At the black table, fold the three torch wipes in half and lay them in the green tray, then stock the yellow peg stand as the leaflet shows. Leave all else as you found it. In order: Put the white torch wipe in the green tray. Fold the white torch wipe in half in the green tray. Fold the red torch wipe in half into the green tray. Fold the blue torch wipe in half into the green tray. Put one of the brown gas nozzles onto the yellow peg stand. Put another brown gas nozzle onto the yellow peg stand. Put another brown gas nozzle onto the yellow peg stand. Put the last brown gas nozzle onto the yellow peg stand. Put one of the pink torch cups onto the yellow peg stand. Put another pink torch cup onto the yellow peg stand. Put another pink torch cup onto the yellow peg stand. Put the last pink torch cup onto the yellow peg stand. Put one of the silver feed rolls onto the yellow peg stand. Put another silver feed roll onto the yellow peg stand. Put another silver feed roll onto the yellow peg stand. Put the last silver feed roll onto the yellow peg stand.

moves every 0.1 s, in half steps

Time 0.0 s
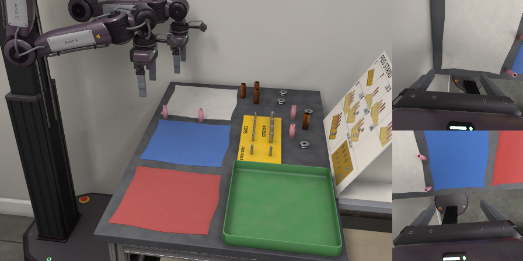C531 R459646570500600500484500401110e372610564 L481663653500600500484500401110e392611671

R498498499 L498498499
B503496500
B509485500
B516474500
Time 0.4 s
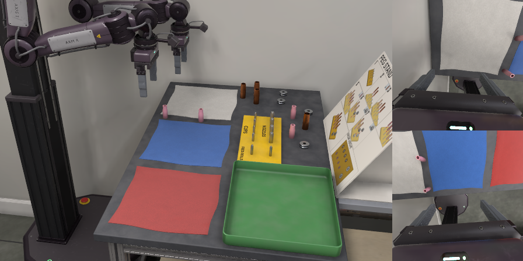C531 R461645568500600499484499401110e373610561 L482663650500600499485499401110e394611668

B519471499
B515478499
B507490500
hold
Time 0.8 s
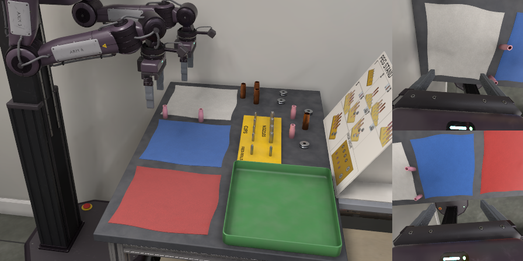C531 R466646555499600501484501401110e378610551 L488663637499600501484501401110e398611658

hold
hold
hold
hold
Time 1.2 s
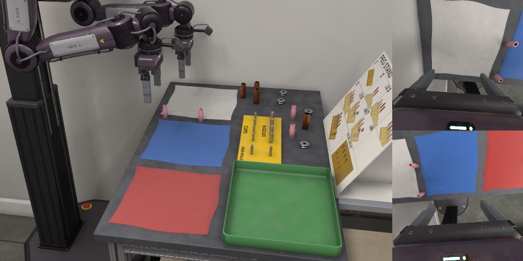C531 R464645559500600500484500401110e377610552 L486663641500600499484499401110e398611658

L503500491
hold
R494498504
hold
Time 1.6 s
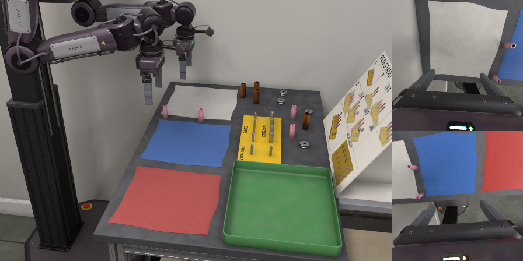C531 R465646558500600500484500401110e378610551 L487663640500600500484500401110e398611658

R499500502 L497498501500498500500
R509510499 L503500499500494500500
R517522495500498500494 L507502498500488500494
R523534495500496500500 L509502499500480500500
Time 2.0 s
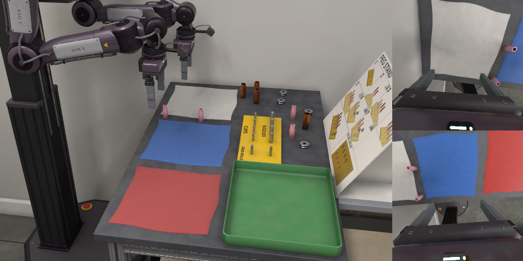C531 R468649557500600500485500401110e379610551 L488663640499600500491500400110e399611658

R529542495500496500489 L509502499500474500489
R532546499500496500500 L509504499501472498500
R534546501501494498484 L509504499501470498495
R531542502501494498500 L510502501500468500500
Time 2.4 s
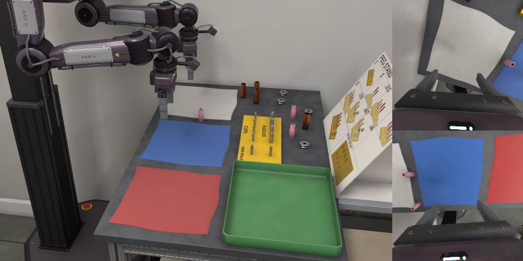C531 R475660557500600500489500401094e385611548 L490664640500600500514500401094e401611659

R528536504501496498495 L510502501500468500495
R526528505501496498500 L510504501500470500500
R521522505498492499496 L509504503500470500495
R519514507498484499500 L509502503500468500500
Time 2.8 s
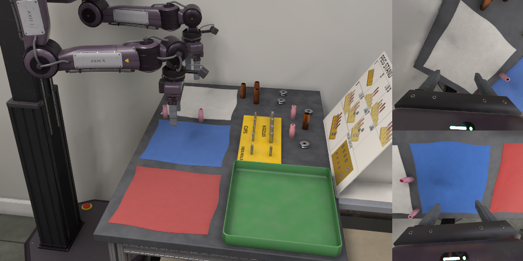C531 R481666558500600499494499400085e391611546 L493665641499600500537500407084e404611658

R516508508500474500496 L509502503500468500495
R515506512503468499500 L509502503501470498500
R514504514501464498496 L507502505501470498495
R516502516500462500500 L507502505500468500500
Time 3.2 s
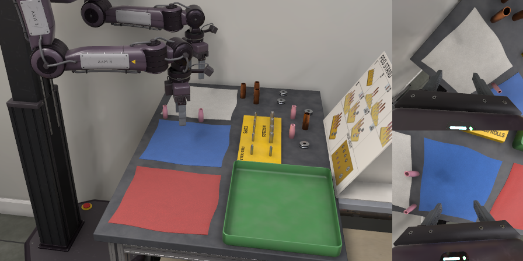C531 R485667561500600500520500402077e396611546 L495666642500600500558500419074e406611658

R515502518500460500495 L509502505500468500496
R514504520500460500500 L509502505500470500500
R514502522500462500496 L508502507501470498495
R512502526500462500500 L506500506501468498500
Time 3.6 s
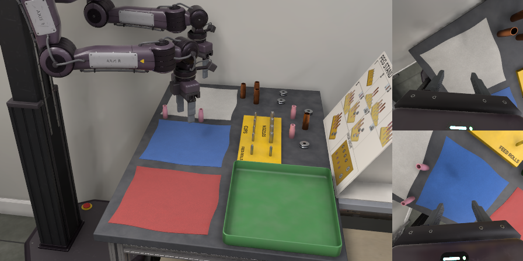C531 R489668566500600500548500412068e401611547 L497667643500600500576500435065e409611658

R509502529500462500496 L506500506500470500495
R509500529501462498500 L506502506500470500500
R509500529501462498496 L506502506500472500500
R506498530500464500500 L506500506500480500500
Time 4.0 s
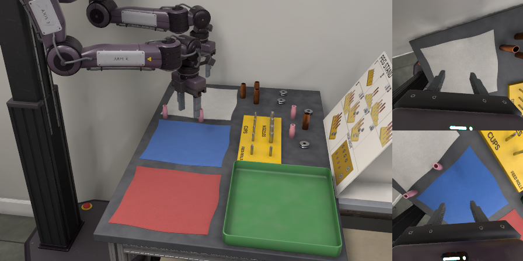C531 R491669572501600500571499430060e406610547 L499667645500600500588500453060e411611657

R505498534500466500500 L506500508500484500500
R505498540500470500500 L505502510500486500500
R504498544500474500500 L504500512500486500497
R506498549500474500500 L506500513501486498500
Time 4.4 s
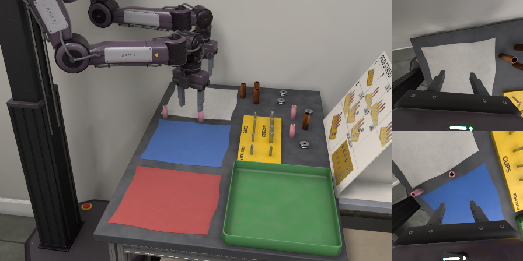C531 R492669581500600500585500448060e411609549 L501668647500600500593500463060e413611657

R507500551502476501496 L505500515501486498496
R508498556502476501500 L505500515500486500500
R506498555500478500500 L506500513500488500500
R503498533e534486506 L502500507
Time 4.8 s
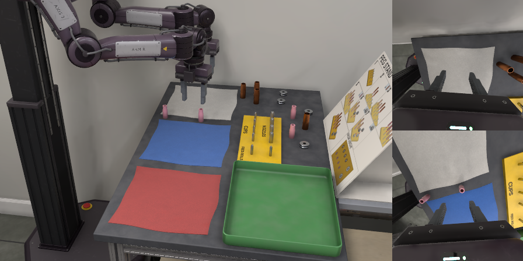C531 R494669593500600500593500463056e417606552 L503668650500600500596500472056e415611656

R499498510501496498500e529488495 L497498503500498500500
Re526490492 L496498499
Re528488493
Re530486494
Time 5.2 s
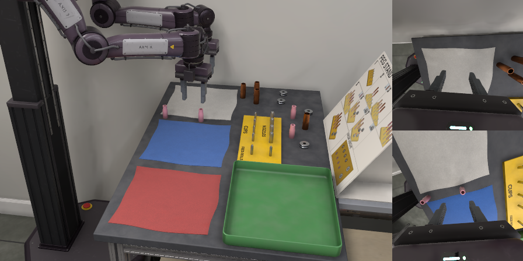C531 R494669594501600500593499464056e423604551 L502668650500600500596500472056e415611656

R502498520502494501500 L501498504500496500500
R507498547500484500500 L504500514500490500500
R507498547500484500500e544474513 L502500513500490500500
R501498522500492500500e540474499
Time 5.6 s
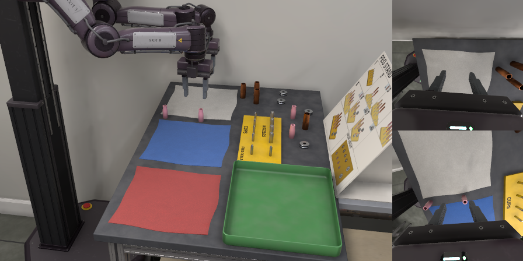C531 R496669602500600500596500472056e430600552 L503669653500600500597500477056e415611656

R497498501e533478490
R497498497500500500497e531480490 L499496496501500498497
R500498517500494500500e532476505 L499498502501496498500
R505498544502484501500 L500498511500492500500
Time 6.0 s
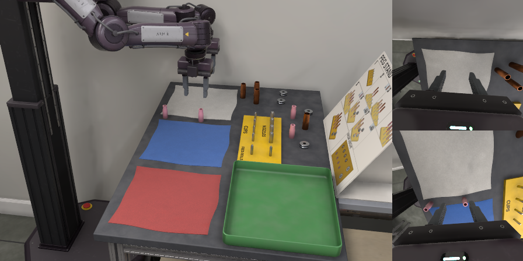C531 R496669604500600500597500476053e436596552 L503669653500600500598500480056e415611656

R505498540500486500500 L502500511500494500500
R500498517e523480508
R497498503e522482497 L498498499500498500500
R498496506502496501500e520482505 L498496499
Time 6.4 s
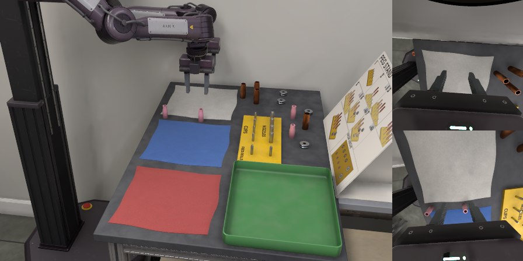C531 R497669609500600500598500481053e441591554 L504669655500600500598500482053e416611656

R500498519502492501500 L499496502500496500500
R501496522 L499498504
R499498510500498500500 L497500503500498500500
hold
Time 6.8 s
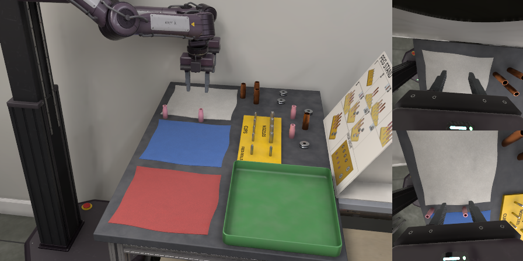C531 R497669612500600500599500484053e443589557 L504669655500600500599500484053e416611656

hold
hold
hold
hold
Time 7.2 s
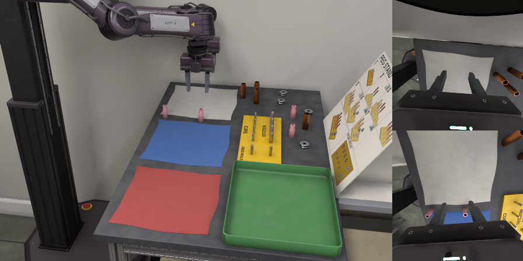C531 R497669612500600500599500484053e443589557 L504669655500600500599500484053e416611656

R495496496 L496496499
hold
R495498496
hold
hold
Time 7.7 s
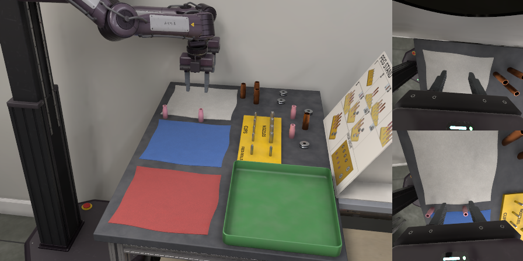C531 R497668612500600500599500484053e442590556 L504668655500600500599500484053e416611656

R498500499 L499500497
R498510499e503506503 L499510497e505510498
R496524499e503524503 L496526499e504528499
R496540499e504538501 L496540499e504540499
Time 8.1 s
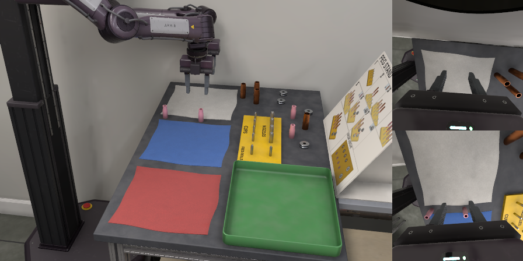C531 R497671612500600500599500484053e442592557 L504672655500600500599500484053e416614656

R499548497e504540501 L499548497e506542496
R499550497e501540503 L498548499e506542494
R496544499e501540503 L498544499e505540498
R496532499e502538501 L498532499e503540503
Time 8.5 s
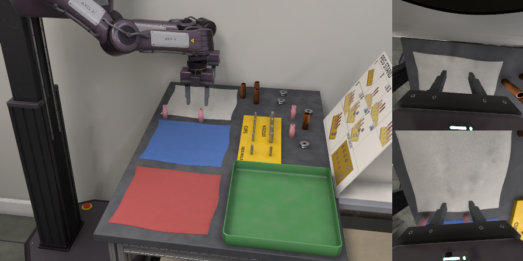C531 R497683612500600500599500484053e442602557 L504683655500600500599500484053e416623655

R496516499e504528501 L496516499e504532508
Le507514505
hold
hold
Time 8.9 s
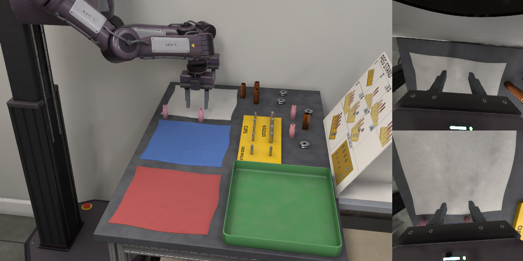C531 R497685612500600500599500484053e442606556 L504685655500600500599500484053e416627656

hold
R501504498 L499504497
R501508496 L501508496
R501510496 L501510496
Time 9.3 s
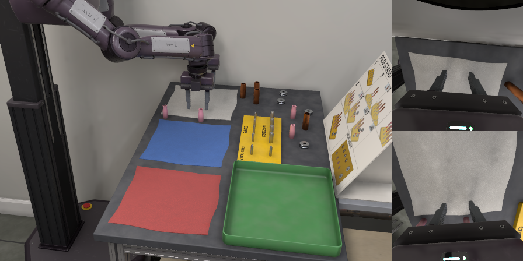C531 R497686612500600500599500484053e443605557 L504686655500600500599500484053e417627655

R501510496 L501512498
R503510497500498500500 L501512498
R501510496 L501510496
hold
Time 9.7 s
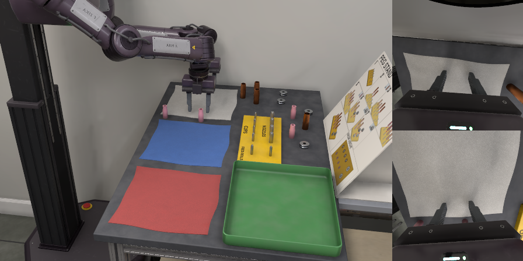C531 R498688611500600500599500485053e443605557 L505689654500600500599500484053e417627654

hold
hold
R496500499 L496500499
R496504499 L498502499
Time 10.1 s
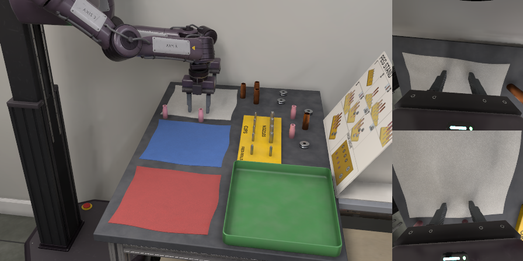C531 R498689611500600500599500485053e443605557 L505689654500600500599500484053e417627653

R497506497 L498504499
R499506497 L498504499
R499504497 L498504499
R499506497 L498504499
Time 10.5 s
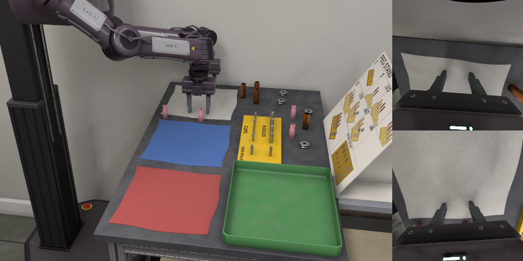C531 R498690611500600500599500485053e443605557 L505690654500600500599500484053e418627653

R499506497500500500494 L498506499500500500494
hold
hold
hold
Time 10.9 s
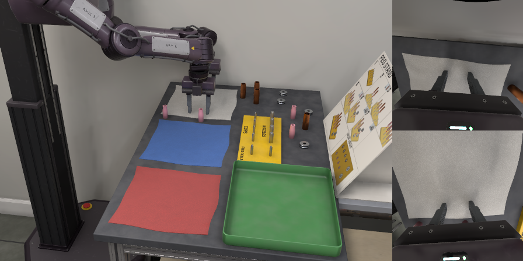C531 R498690611500600500599500485050e444604558 L505690654500600500599500484048e418627653

R499504497 L498504499
hold
R497506497500500500495 L498504499500500500494
hold
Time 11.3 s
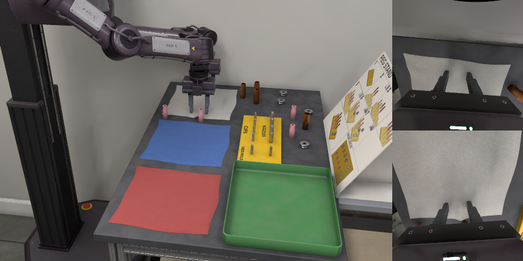C531 R499690611500600500599500485043e444604558 L505690654500600500599500484043e418627653

hold
hold
R496504499500500500494 L498504499500500500495
R497506497
hold
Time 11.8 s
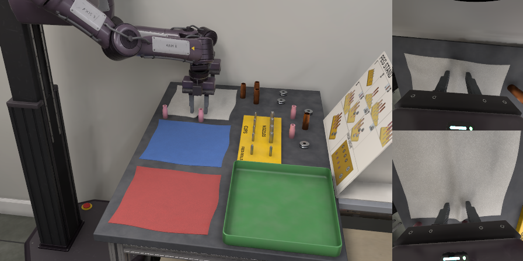C531 R498690611500600500599500485038e444604558 L505690654500600500599500484038e418627653

hold
R497506497500500500494 L496504499500500500494
hold
hold
hold
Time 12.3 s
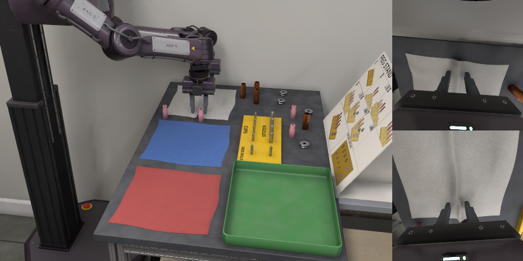C531 R499690611500600500599500485033e444604558 L505690654500600500599500484033e418627653

R497506497500502500495 L498504499500500500495
hold
hold
hold
R495506496498500499494 L498504499500500500494
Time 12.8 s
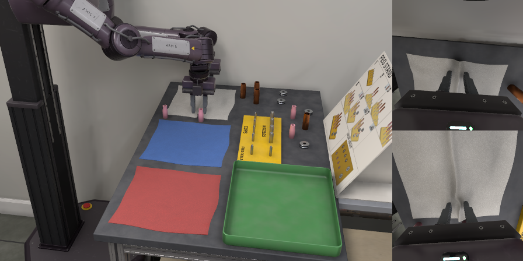C531 R499690611500600500599500484029e444604558 L505690654500600500599500484029e418627653

hold
R497506497500500500500
R498498499 L498498499
hold
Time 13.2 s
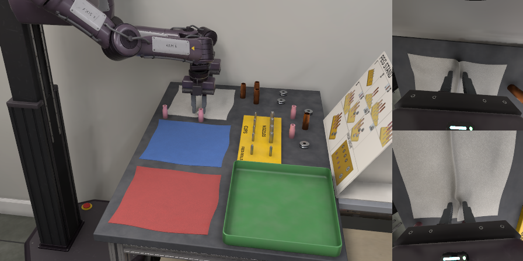C531 R498690611500600500599500485023e444604558 L505690654500600500599500484023e418627653

hold
hold
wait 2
R497502497 L498500499
R497504497 L498502499
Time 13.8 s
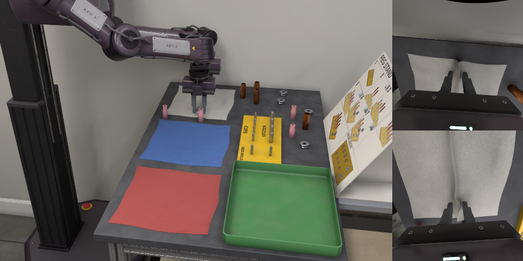C531 R499690612500600500599500485023e443605558 L505690654500600500599500484023e418627653

R497508497 L498504499
hold
hold
R497506497
hold
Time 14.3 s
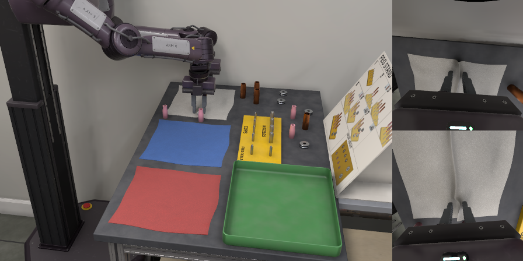C531 R499690612500600500599500485023e444604558 L505690654500600500599500484023e418627653

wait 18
L498502499
hold
L498504499
hold
hold
hold
hold
hold
hold
hold
hold
L498502499
hold
L498504499
hold
hold
hold
hold
hold
hold
hold
hold
hold
L498502499
hold
L498504499
R497504497500500500494 L498504499500500500495
hold
R497506497 L498504499500500500495
hold
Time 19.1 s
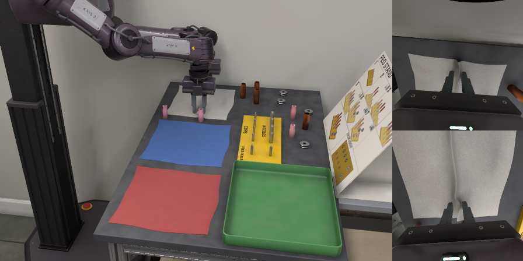C531 R499690612500600500599500485018e444604558 L505690654500600500599500484018e418627653

hold
hold
R499506497498500499495 L498502499500500500494
L498504499
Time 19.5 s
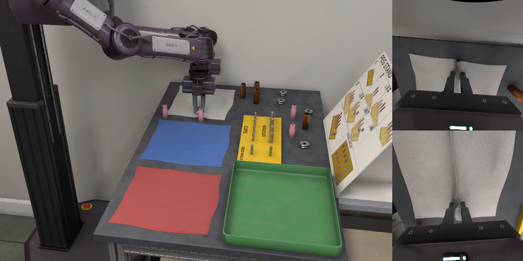C531 R499690612500600499599500485014e444604558 L505690654500600500599500484013e418627653

R499506497500500500495 L498504499500500500497
hold
R497506497500500500497 L498504499500500500497
hold
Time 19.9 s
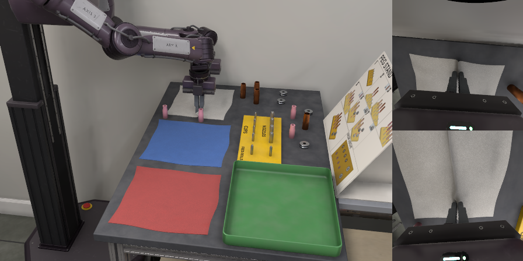C531 R499690612500600500599500485004e444604558 L505690654500600500599500484004e418627653

hold
L498504499500500500495
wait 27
R495508496
hold
R495506496
hold
hold
hold
hold
hold
hold
hold
R495508496
hold
R495506496
hold
hold
hold
hold
hold
hold
R495508496
hold
R495506496
hold
hold
hold
hold
hold
hold
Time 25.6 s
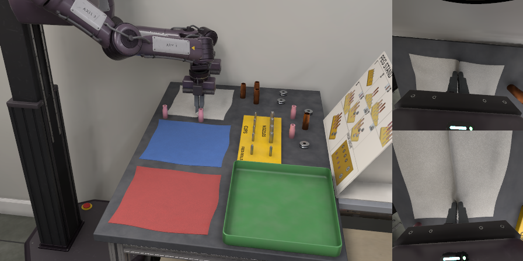C531 R499690612500600500599500485004e444604558 L505690654500600500599500484002e418627653

Re514486503
R494506498500500500500e524474504
Re525470507
Re522470510
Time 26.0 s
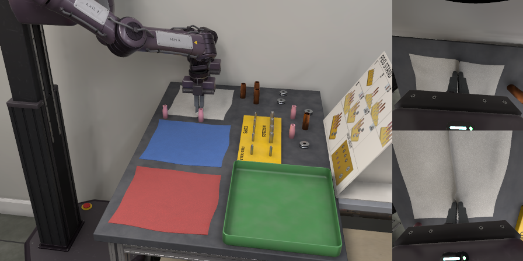C531 R499690612501600500599499485004e448600558 L505690654500600500599500484002e418627653

Re519470511
Re517472512
Re517474512
Re514474514
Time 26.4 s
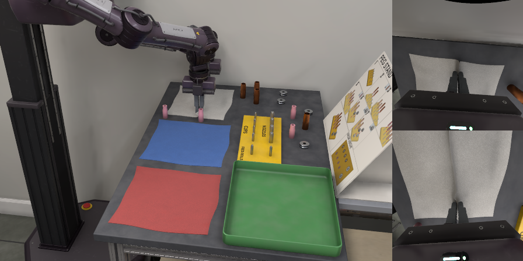C531 R499690612501600500599499485004e452594560 L505690654500600500599500484002e418627653

Re512476515
Re510476514
Re510478514
Re508478513
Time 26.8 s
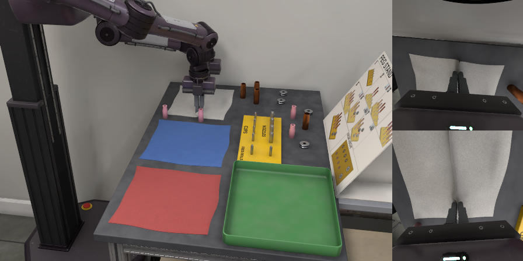C531 R499690612501600500599499485004e455588561 L505690654500600500599500484002e418627653

L498500499
R496502499 L497498501
R496498501 L499494504
R495492502500502500495 L499488504
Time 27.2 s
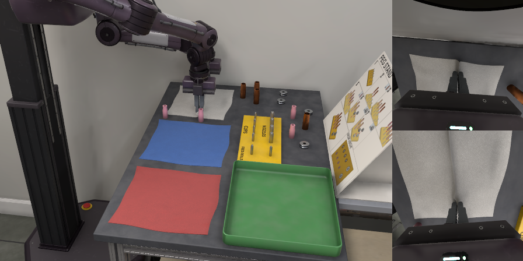C531 R499690612500600500599500485003e455587562 L505689655500600500599500484002e418627653

R495484502 L499482504
R497480503 L497480503
R497478501 L497478501
R496476499 L498476499501498498500
